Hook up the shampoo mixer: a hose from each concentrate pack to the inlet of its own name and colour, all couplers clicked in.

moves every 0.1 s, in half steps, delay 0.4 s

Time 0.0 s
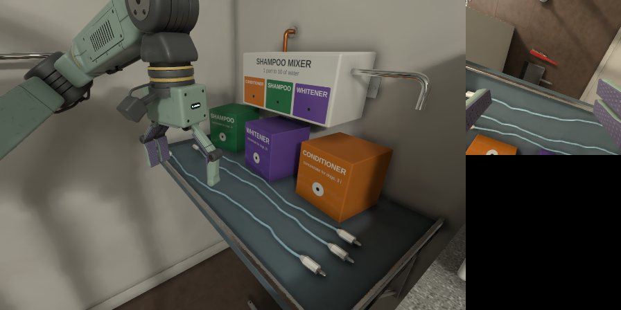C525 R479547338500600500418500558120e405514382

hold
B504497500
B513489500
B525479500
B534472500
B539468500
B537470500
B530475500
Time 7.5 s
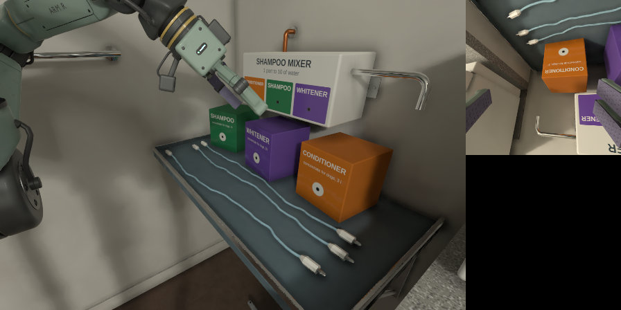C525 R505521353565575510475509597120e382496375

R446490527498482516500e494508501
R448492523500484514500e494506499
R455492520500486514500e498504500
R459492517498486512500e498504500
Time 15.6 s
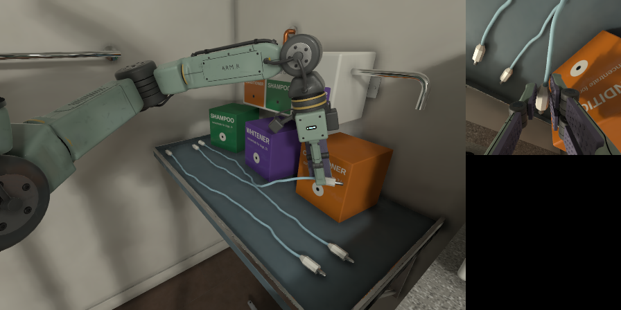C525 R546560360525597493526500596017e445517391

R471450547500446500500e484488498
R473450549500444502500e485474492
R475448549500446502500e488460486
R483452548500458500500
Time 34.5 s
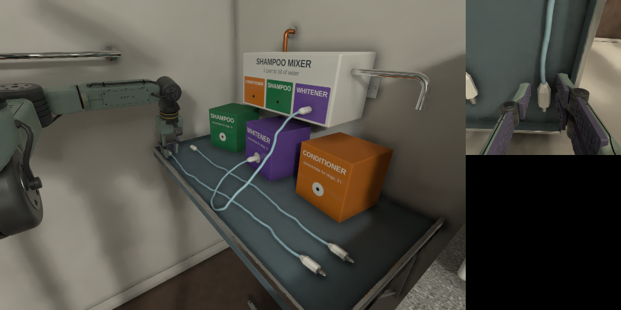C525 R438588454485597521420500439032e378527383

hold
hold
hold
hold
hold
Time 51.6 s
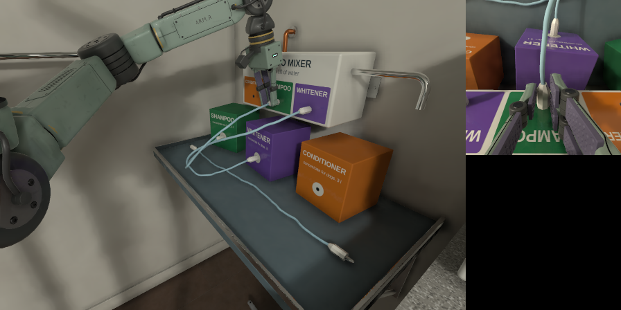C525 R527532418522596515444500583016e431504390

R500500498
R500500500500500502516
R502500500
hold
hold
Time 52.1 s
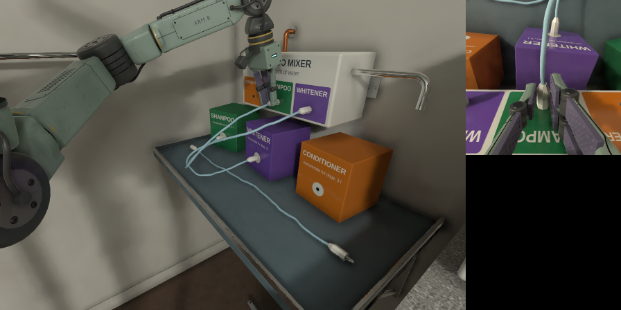C525 R527532418522596515444500583016e430505390

hold
hold
R498498500
R491488495
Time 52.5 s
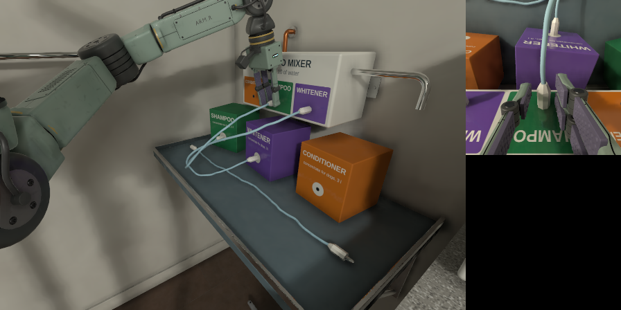C525 R527532418522596515444500583033e431505390

R477476491500498500500
R449472501500482500500e458480494
R425482518500462500500e439480492
R416514539498450500500e434492495
R419546558498444500500
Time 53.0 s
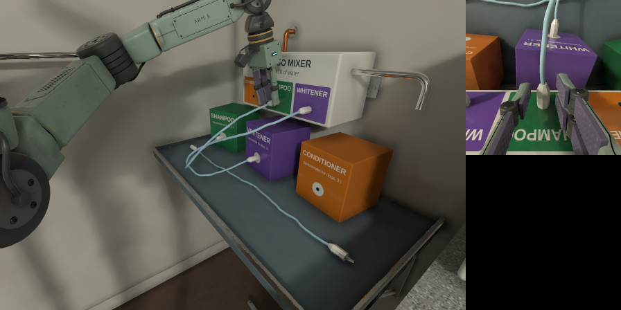C525 R526531417522596515444500583032e430504390

R420562568498440500500
R424562566500440500500
R424558566500442502500e462512499
R422560566500442502500e466510497
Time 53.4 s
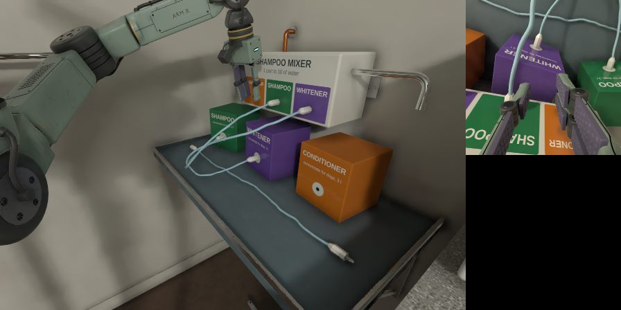C525 R510530422517596520423500563032e419501388

R420560568500440500500e470516500
R420562566500440500500e475522503
R425558564500442500500e481520503
R423560564500440500500e485522504
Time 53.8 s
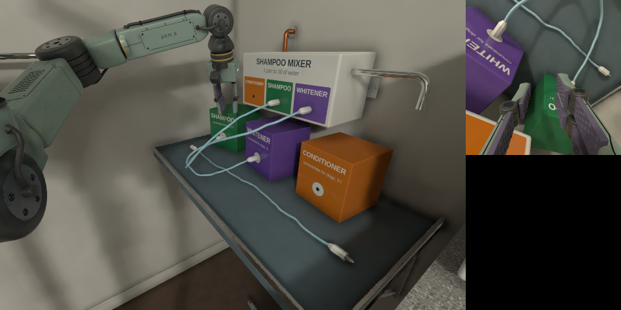C525 R494543437506597525403500524032e409505389

R423562564500440500500e493526507
R429564561502444502500e499530508
R445570547502454502500e503534510
R464572529500466500500e501532508
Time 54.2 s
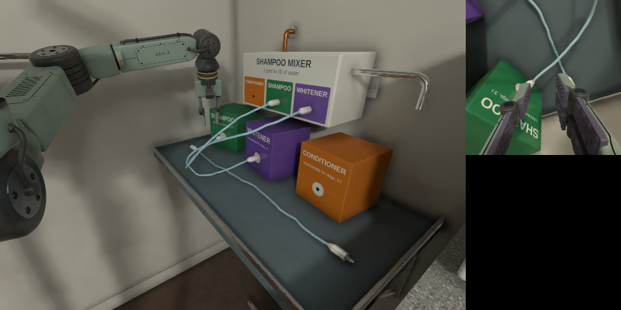C525 R477556451495597525402501480032e403509389

R484558514500482500500e499528506
R495536505502494500500
R502518500
hold
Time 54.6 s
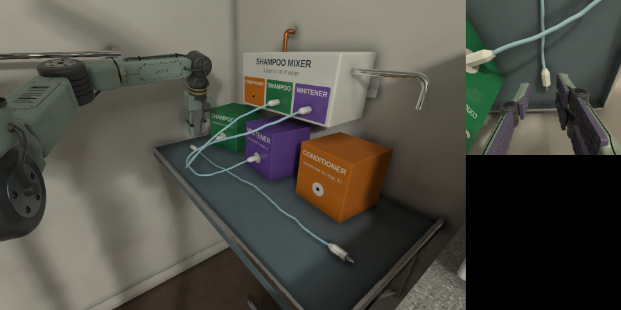C525 R463571462486597521417500445032e402516391

hold
hold
R497510504
R495520507500498500500
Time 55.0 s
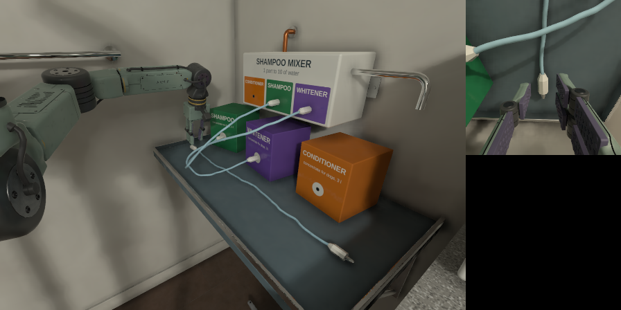C525 R462578464485597521420500440032e402520392

R494532511500496500500
R497536510
R497536506
R498530502
R500522500
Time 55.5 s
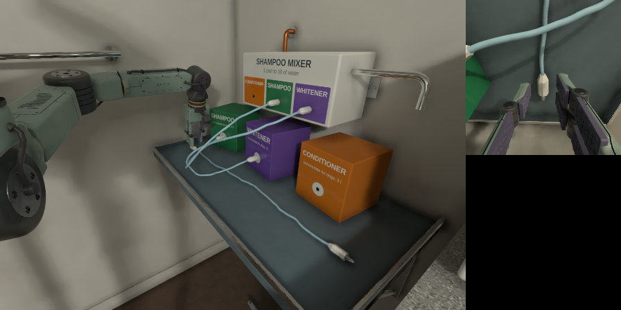C525 R461581465485597521420500439032e402522392

R500512500e502496500
Re504496501
hold
hold
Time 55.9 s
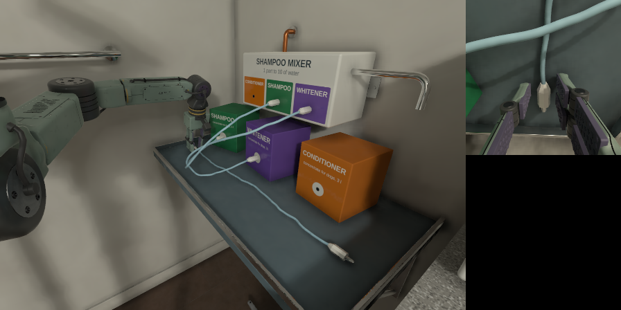C525 R460588466484597521421500439032e402526393

R500504500500500500467
hold
hold
hold
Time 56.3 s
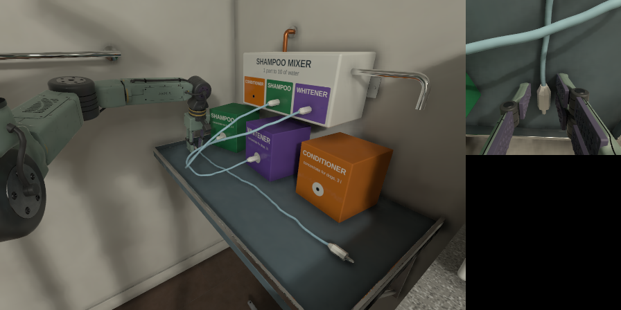C525 R460589466484597521421500439032e403525393

hold
hold
hold
hold
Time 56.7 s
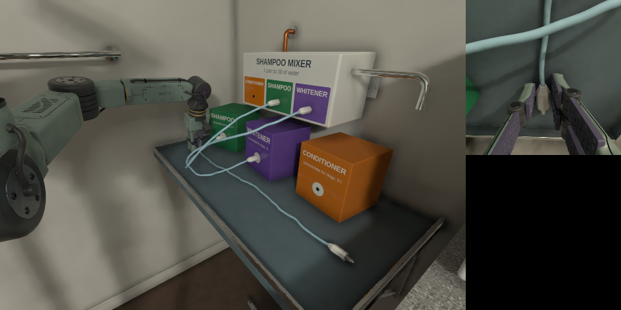C525 R460589466484597520421500439017e403525393

hold
hold
R495488493
R486468484
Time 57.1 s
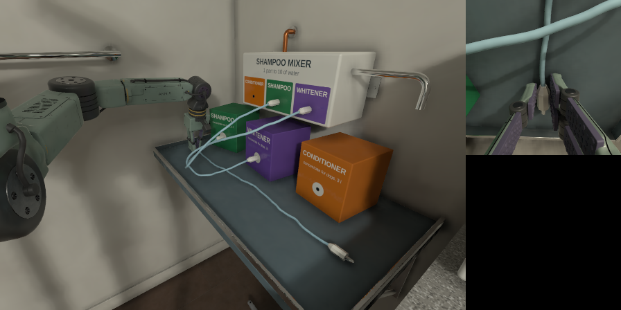C525 R460589466484597520421500439016e403525393

R464442465
R445426444
R429424430e413448456
R424434423498502500500e411450445
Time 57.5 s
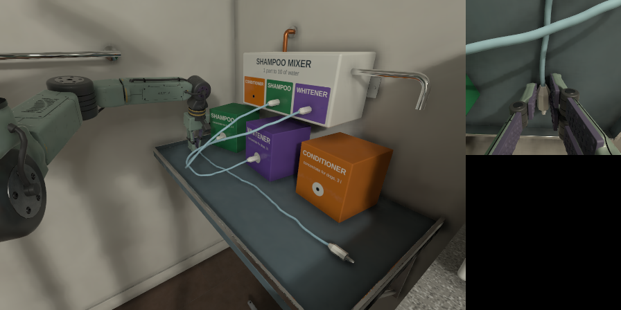C525 R460587465484597521421500439016e402525393

R429436418498514500500e408458437
R440434419496530501500e418466436
R472422425498546502500e439468445
R509416437498556502500e469472463
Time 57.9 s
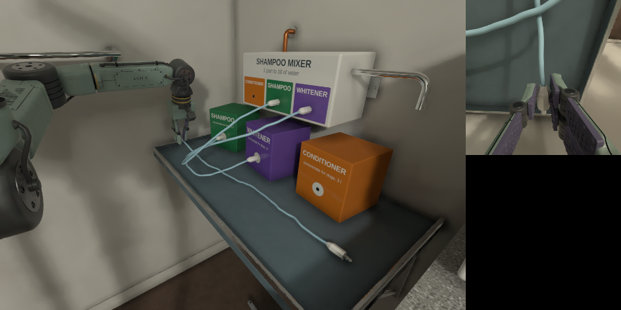C525 R446571450485596522420501440016e382514383

R540412447498562502500e493474481
R560414458498564500500e514476500
R577422468498564500500e530480514
R588430474500564500500e543486526
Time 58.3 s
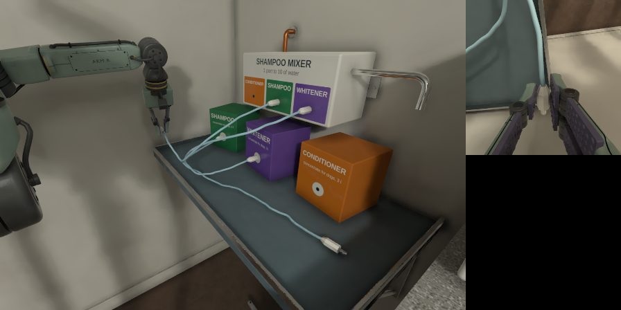C525 R438558436490596525408501461016e370509373

R597444483500562500500e556492536
R604456490500562500500e565494539
R607470497500562500500e573500542
R613478503500562498500e581506543
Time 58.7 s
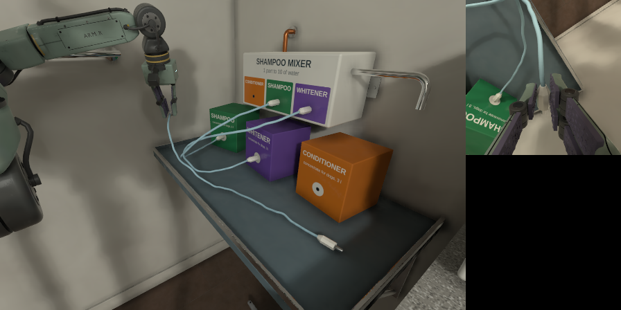C525 R452540428502597526400500507016e372504372

R611488513500562498500e587512542
R610496525500560498500e592516539
R596506535502548498500e588516532
R581512541502534498500e578514523
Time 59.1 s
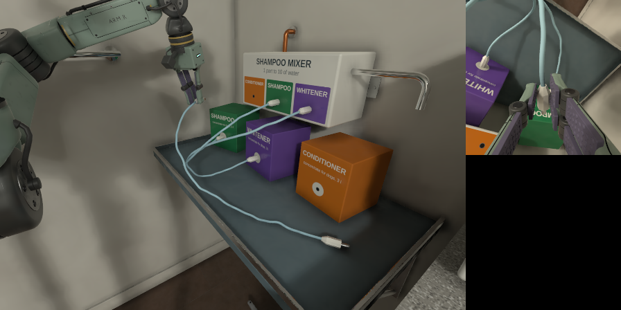C525 R478531426514597521417500556016e390503382

R556512536502518500500
R533508525
R514504512
hold
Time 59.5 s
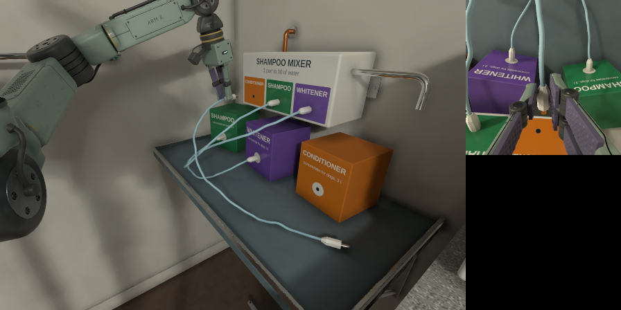C525 R499531433521597514442501582016e409506389

R500500502
hold
hold
R505500505500500498500
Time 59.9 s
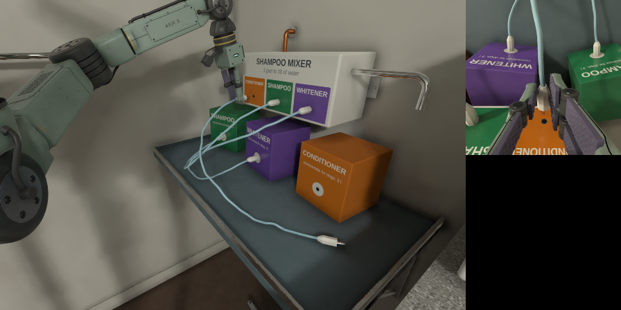C525 R503532436521597514444500583016e415506390

R513500510
R516500512
R518500513
R518500513
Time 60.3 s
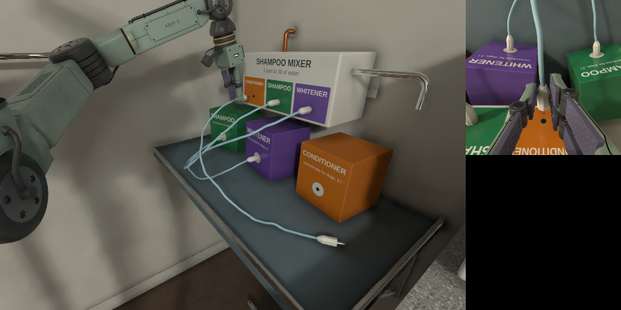C525 R503532436521597515444500583016e415506390

R516500512
R516500512502500498500
R518500513
R522500515
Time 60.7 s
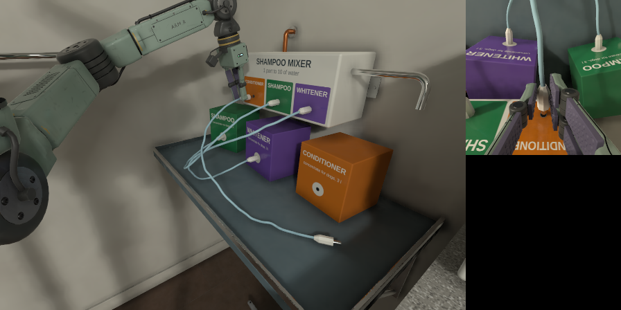C525 R507532439522596514444500583016e418507391

R524500517503500496500
R524500517
R528500520
R528502520507500493500
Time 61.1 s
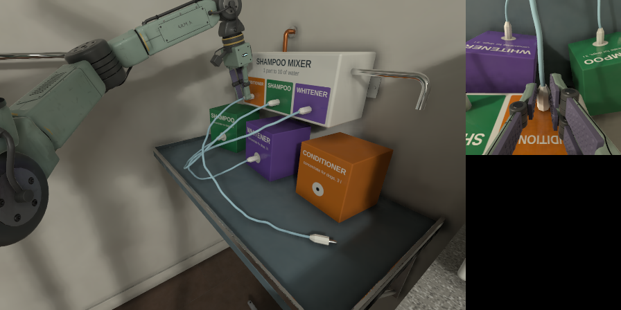C525 R510532441522597514444500583016e423507391

hold
hold
R511504508505500493500
R500504502505500495500e476498501
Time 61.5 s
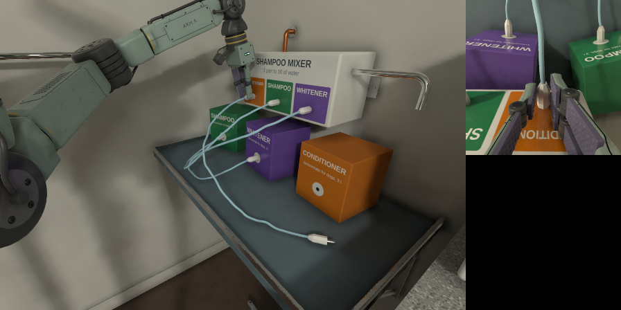C525 R511532442520597513444501583017e427507391

R498504498e482496502
R496504497502502500500e488496498
Re498500500
hold
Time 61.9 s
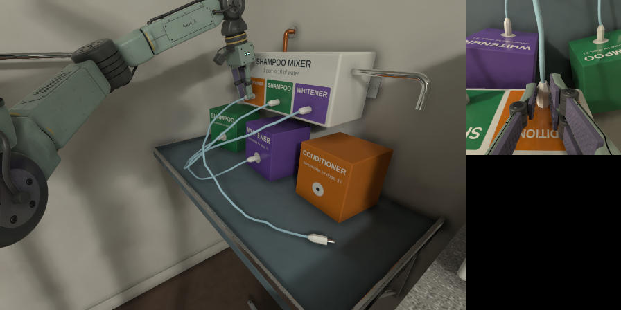C525 R511532442522597514444500583016e425507391

hold
hold
R498502498
R500504500498500502516
